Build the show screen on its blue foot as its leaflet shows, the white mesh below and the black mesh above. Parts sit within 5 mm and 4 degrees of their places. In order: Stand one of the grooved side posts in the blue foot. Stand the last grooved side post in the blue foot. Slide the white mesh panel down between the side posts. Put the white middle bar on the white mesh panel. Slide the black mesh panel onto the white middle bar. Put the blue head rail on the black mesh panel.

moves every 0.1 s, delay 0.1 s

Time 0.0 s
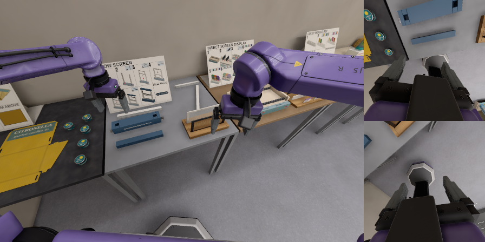C548 R539585316500600500600500494094e607525266 L433592348500600500600500494094e395525274

hold
R500498500 L500498500
R500493500e500493500 L500493500e500493500
R500485500e500485500 L500485500e500485500
R500476500e500477500 L500476500e500477500
R500469499e500472499 L500469499e501472499
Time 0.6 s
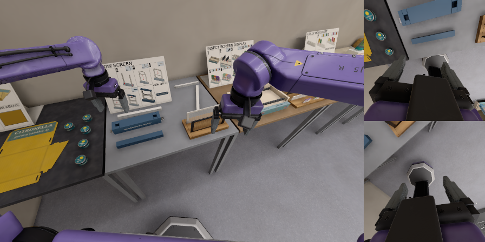C548 R539585316500600500600500494094e607525266 L433592348500600500600500494094e395525274

R500466499e499471499 L500466499e501470499
R500468500e500471499 L500468500e501471499
R500471500e500472500 L500471500e501472500
R500473500e500472500 L500473500e500472500
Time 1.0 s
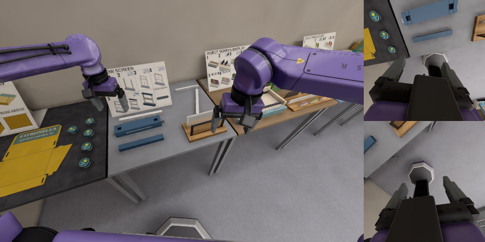C548 R539583316500600500600500494094e607523266 L433590348500600500600500494094e395523273

R500473500e500472500 L500473500e500472500
R500472500e500472500 L500472500e500472500
R500472500e500472500 L500472500e500472500
R500473500e500472500 L500473500e500473500
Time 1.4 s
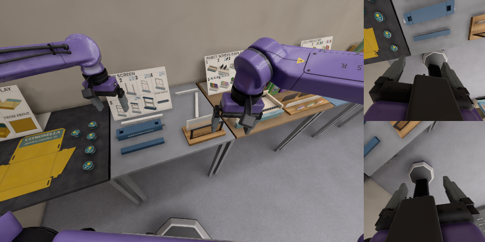C548 R539583316500600500600500494094e607524266 L433590348500600500600500494094e395524273

R500473500e500473500 L500474500e500473500
R500475500e500474500 L500475500e499474500
R500479500e501475501 L500479500e499476501
R500487500e501482502 L500486500e498483501
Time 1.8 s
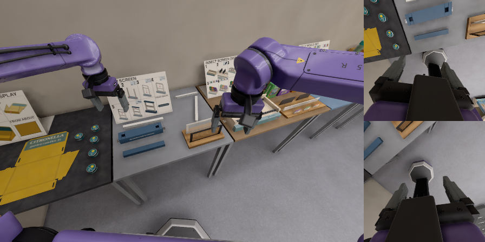C548 R539583316500600500600500494094e607523266 L433590348500600500600500494094e395523273

hold
L500498500
hold
hold
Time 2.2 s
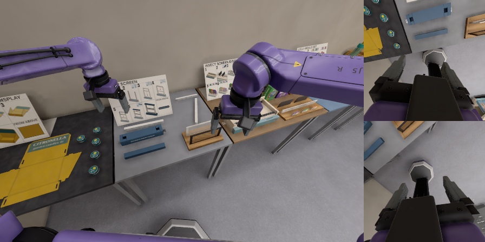C548 R539585316500600500600500494094e607525266 L433592348500600500600500494094e395525274

hold
B501500500
B507500500
B517500499
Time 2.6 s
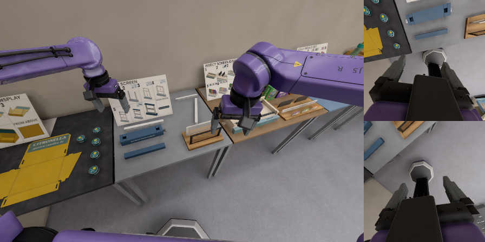C548 R539585316500600500600500494094e607525267 L433592348500600500600500494094e395525275

B528500499
B539500499
B548500499
B555500498
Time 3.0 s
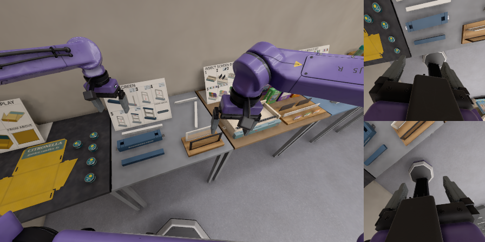C548 R539585316500600501600500494094e607525264 L433592348500600500600500494094e395525272

B560500498
B565500498
B567500498
B568500497
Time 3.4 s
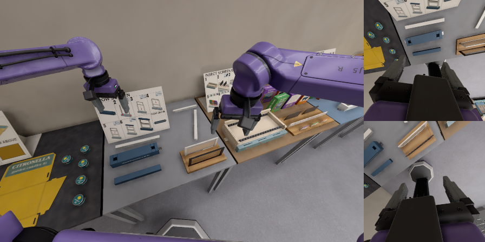C548 R539585316500600500600500494094e607525263 L433592348500600500600500494094e395525271

B566500497
B563500498
B557500498
B551500498
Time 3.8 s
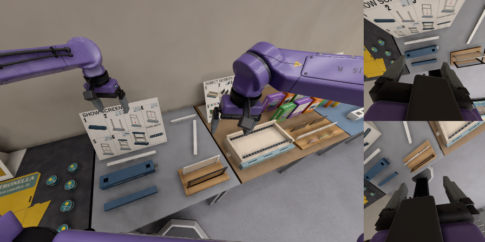C549 R539585316500600500600500494094e607525265 L433592348500600500600500494094e395525273

B542500498
B533500499
B523500500
B512500500
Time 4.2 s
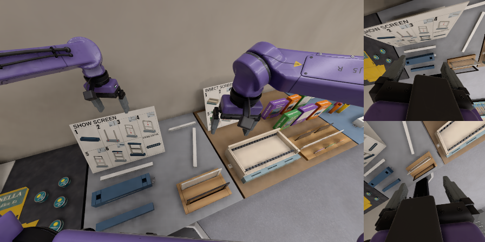C549 R539585316500600500600500494094e607525265 L433592347500600500600500494094e395525273

hold
hold
hold
hold
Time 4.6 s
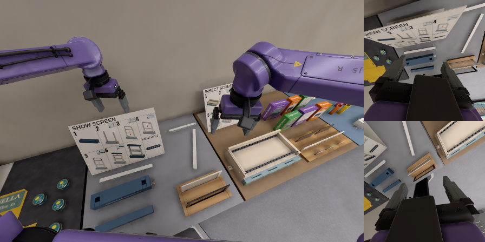C548 R539585316500600500600500494094e607525267 L433592348500600500600500494094e395525274

hold
hold
hold
hold
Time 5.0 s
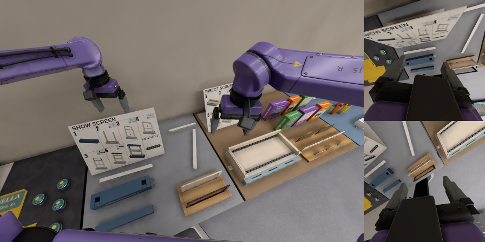C548 R539585316500600500600500494094e607525266 L433592348500600500600500494094e395525273

hold
hold
hold
R506503502500502500500 L501500494
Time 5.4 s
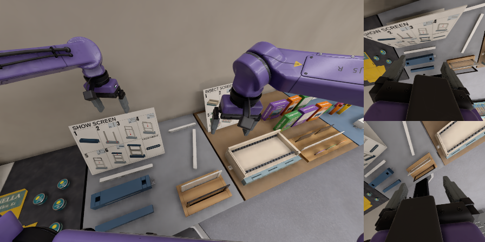C548 R539585316500600500600500494094e607525266 L433592348500600500600500494094e395525274

R514506502500504500500 L502500484501499500460
R529511504500509500500 L504500468501498500460
R542517506500513500500 L507500453502498500476e479501468
R553521508500516500500 L510501444502497500500e470513465
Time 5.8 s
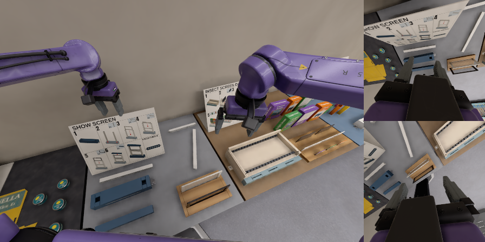C548 R545587317500600500599500488094e609526265 L434592342500600501600500495052e393524270

R559524510500518500500 L514504442502497500500e465525470
R561525511500519500500 L518510451502496500500e470530483
R562526511500519499500 L524517464503496500500e479528497
R563527511500519499500 L532527482504495500500e494517513
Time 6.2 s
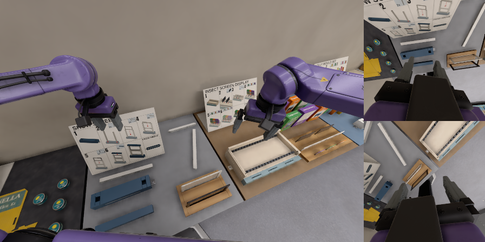C548 R563595320499600500595501468094e619533259 L438594325500600504600500499052e383530261

R563527511500519499500 L539535496504494500500e510503526
R564526512500520499500 L545541507504493500500e523492536
R564526512500520499500 L549544512505493499500
R562525511500519499500 L550546516506493499500
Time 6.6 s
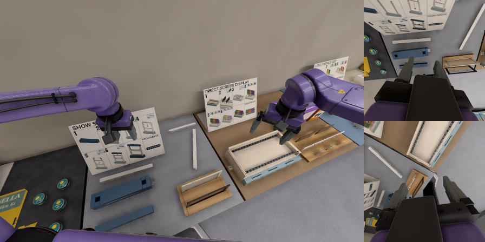C548 R584603324499600500586501449094e626541252 L450605323499600509600501506052e384533267

R557523510500517499500 L550547517506494499500
R546518508500514499500 L550547518506495499500
R533513506500510500500 L550547518506497498500
R520508503 L549547518507499498500
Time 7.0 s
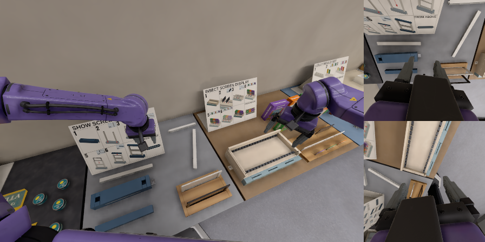C548 R601610327500600500575500434094e629548248 L466620328498599515599501513052e399528282

L549548518507501499500
R503501500500501499500 L548548519507503499500e557518538
L548548519507504500500e556524535
L548548519507505499500e554529531
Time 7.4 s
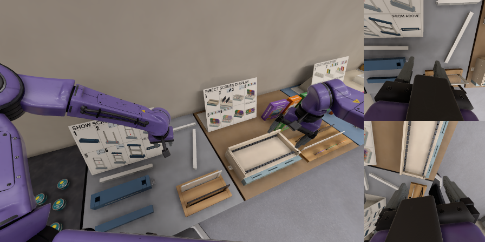C548 R604612327500600500573500431094e630549248 L482635334498598521599500512052e418531296

L548549519507506500500e555532526
L549548520507506500500e554536522
L549548520508506500500e554539517
L549548519508506500500e552543513
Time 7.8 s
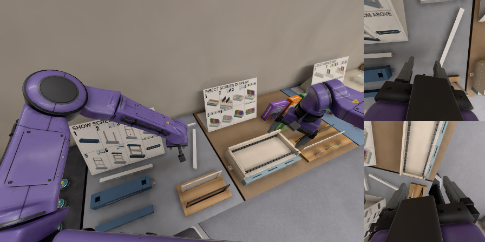C548 R604612327500600500573500431094e630549248 L497651340498596528600500507052e436541305

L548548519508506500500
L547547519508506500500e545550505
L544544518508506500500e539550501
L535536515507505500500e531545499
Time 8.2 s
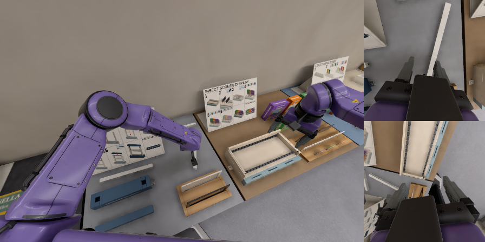C548 R604612327500600500573500431094e630549248 L512667347500594535600500500052e452556309

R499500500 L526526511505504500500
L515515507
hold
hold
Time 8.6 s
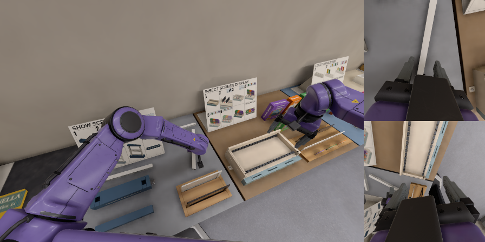C548 R604612327500600500573500431094e630549248 L520675350501592540600501496052e461568308

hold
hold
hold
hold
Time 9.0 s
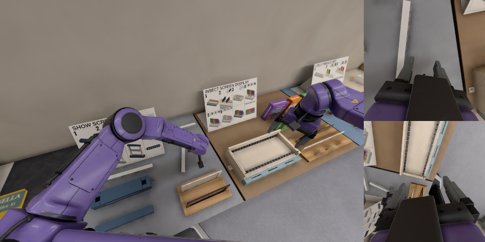C548 R604612327500600500573500431094e630549248 L521676350501592540600500496052e461569308

L495501497
L489504494
L480507490500499500500
L473509487
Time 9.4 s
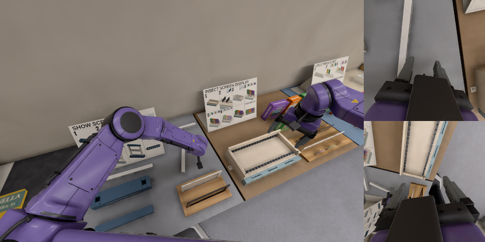C548 R604612327500600500573500431094e630549248 L519676349501592540600500496052e461568308

L468510485500498500500
L467511484e483495504
L469512485500498500500
L474514487
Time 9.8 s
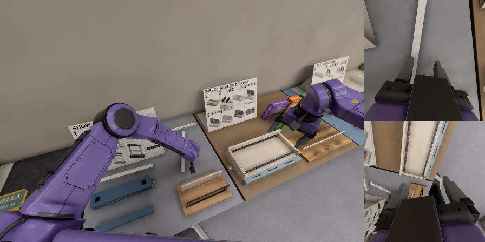C548 R604612327500600500573500431094e630549248 L509680344501591540600500498052e457565309

L482516491
L490517495
L495515498
L498511499
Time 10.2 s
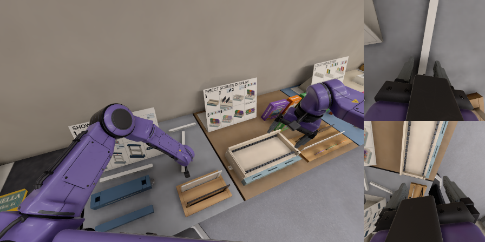C548 R604612327500600500573500431094e630549248 L503685341500591540600500499052e454568310

L500506500
L500503500
hold
hold
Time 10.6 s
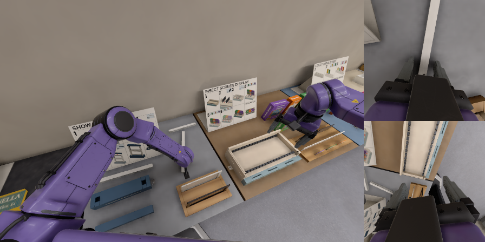C548 R604612327500600500573500431094e630549248 L503687342500591540600500499052e454569310

hold
L500500500500500500460
L500500500500500500460
L500500500500500500460
L500500499500500500481
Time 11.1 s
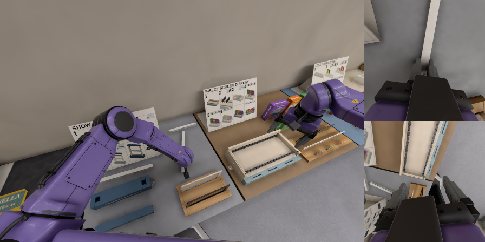C548 R604612327500600500573500431094e630549248 L503687342500591540600500499019e454569310

L500499499
L500496499
L500492500
L500482500
L500473501
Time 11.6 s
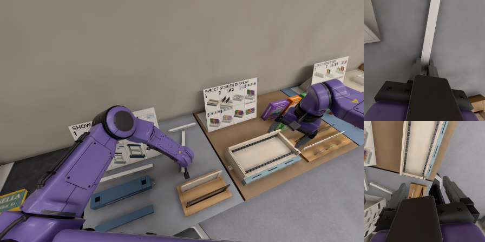C548 R604612327500600500573500431094e630549248 L503686341500592540600500499019e454568310

L500470501
L500474500
L500483500
hold
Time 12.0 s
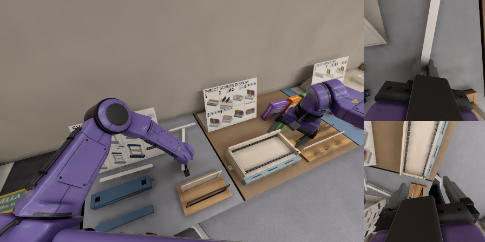C548 R604612327500600500573500431094e630549248 L503678341500591540600500499019e452561310

hold
hold
hold
L496495495498499499500e491497501
L491489489495499499500
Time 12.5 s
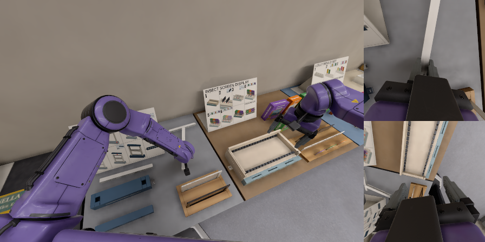C548 R604612327500600500573500431094e630549248 L503676341500592540600500499019e452559309

L482479478489498498500
L474471468484497497500
L467463460480497497500e449467493
L465459455477496496500e440469489
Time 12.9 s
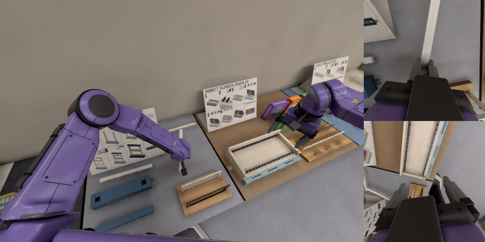C548 R604612327500600500573500431094e630549248 L498670336501595531600498501019e445554309

L464456453476496496500e435474484
L463456453475496496500e433481480
L459458455475497496500e432489476
L455462458475497496500e431495472
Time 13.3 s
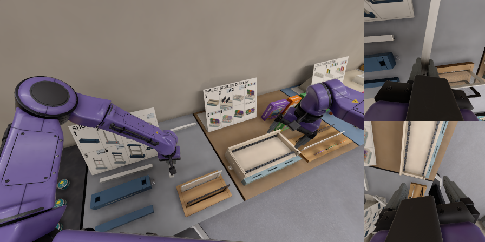C548 R604612327500600500573500431094e630549248 L485655320505600504600495507019e419543303

L449466461475497496500e431501467
L445470464475496496500e434506463
L441472468475496496500e438510459
L439474471475496496500e445512457
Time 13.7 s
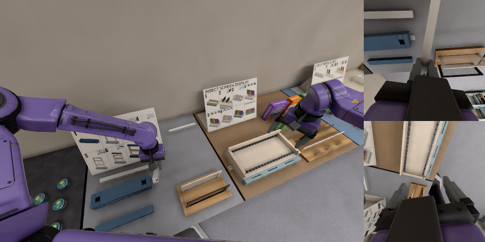C548 R604612327500600500573500431094e630549248 L469644308510597478599493513019e397544291

L437474474475496496500e452513456
L436474477475496496500e459513457
L436473480475496496500e467511460
L435472482475496496500e474511464
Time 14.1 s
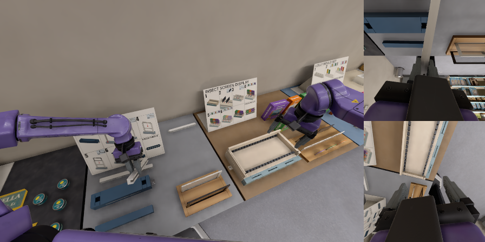C548 R604612327500600500573500431094e630549248 L448636300517587453598492520019e381548276

L435472484475496496500e480509469
L435473484475496496500e485506474
L435478483475496496500e490503481
L435485481475496497500e495500489
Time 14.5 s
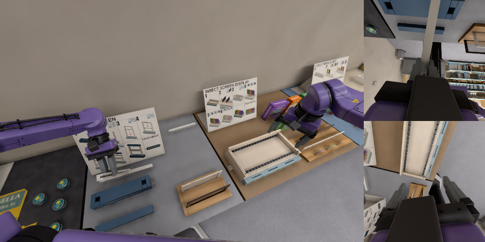C548 R604612327500600500573500431094e630549248 L430628295523573435596493526019e376551268

L436495479475496497500e499499497
L439503478477496497500e502500505
L450507481481497497500e503501508
L463507485486498498500
